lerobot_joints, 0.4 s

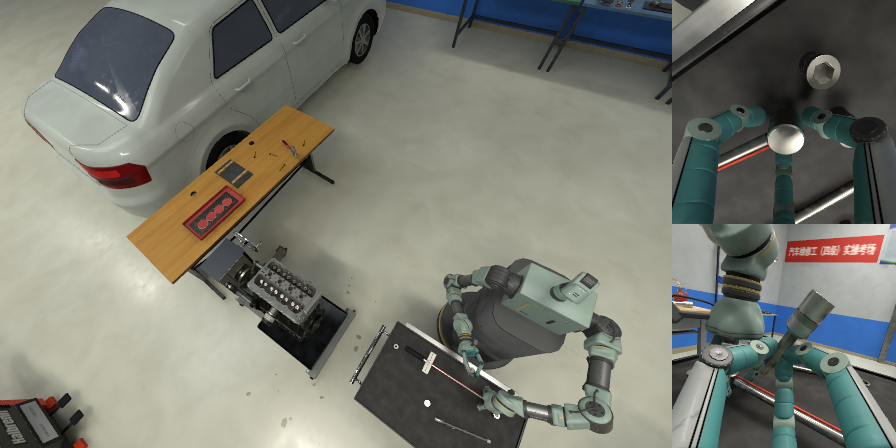R joints -7 23 -18 130 10 -9 126, 463 -116 958, 84 47 28, 54 -77 -34, 3, tips 0 -15 146, 2 5 144, -7 4 143. L joints 104 4 -123 82 130 -75 0, 521 6 857, 0 4 -100, 0 100 4, 41, tips 0 28 146, 24 -14 146, -25 -15 146. Torso joints 322. Base. Camera 789 -522 2515, -37 -34 -87, -56 82 -9
{"right_j1.pos": -6.7, "right_j2.pos": 23.3, "right_j3.pos": -18.0, "right_j4.pos": 130.0, "right_j5.pos": 10.1, "right_j6.pos": -9.1, "right_j7.pos": 126.0, "right_grip.pos": 2, "right_thumb_x.pos": 0.0, "right_thumb_y.pos": -15.1, "right_thumb_z.pos": 145.6, "right_index_x.pos": 1.9, "right_index_y.pos": 5.1, "right_index_z.pos": 144.4, "right_middle_x.pos": -7.5, "right_middle_y.pos": 4.3, "right_middle_z.pos": 142.8, "left_j1.pos": 104.1, "left_j2.pos": 4.4, "left_j3.pos": -123.3, "left_j4.pos": 82.3, "left_j5.pos": 130.5, "left_j6.pos": -74.6, "left_j7.pos": -0.3, "left_grip.pos": 29, "left_thumb_x.pos": 0.0, "left_thumb_y.pos": 28.4, "left_thumb_z.pos": 146.4, "left_index_x.pos": 24.4, "left_index_y.pos": -14.2, "left_index_z.pos": 146.4, "left_middle_x.pos": -24.9, "left_middle_y.pos": -14.7, "left_middle_z.pos": 146.3, "t1.pos": 322.0, "forward.pos": 0.0, "left.pos": 0.0, "turn_left.pos": 0.0}

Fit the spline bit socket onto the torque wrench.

{"right_j1.pos": -6.7, "right_j2.pos": 23.3, "right_j3.pos": -18.0, "right_j4.pos": 130.0, "right_j5.pos": 10.1, "right_j6.pos": -9.2, "right_j7.pos": 126.0, "right_grip.pos": 25, "right_thumb_x.pos": 0.0, "right_thumb_y.pos": 16.2, "right_thumb_z.pos": 123.8, "right_index_x.pos": -29.2, "right_index_y.pos": -17.2, "right_index_z.pos": 109.0, "right_middle_x.pos": 23.2, "right_middle_y.pos": -14.0, "right_middle_z.pos": 112.6, "left_j1.pos": 104.1, "left_j2.pos": 4.4, "left_j3.pos": -123.3, "left_j4.pos": 82.3, "left_j5.pos": 130.5, "left_j6.pos": -74.5, "left_j7.pos": -0.3, "left_grip.pos": 22, "left_thumb_x.pos": 0.0, "left_thumb_y.pos": 26.9, "left_thumb_z.pos": 146.6, "left_index_x.pos": 18.3, "left_index_y.pos": -11.1, "left_index_z.pos": 146.5, "left_middle_x.pos": -18.7, "left_middle_y.pos": -11.5, "left_middle_z.pos": 146.3, "t1.pos": 322.0, "forward.pos": -0.1, "left.pos": 0.0, "turn_left.pos": 0.0}
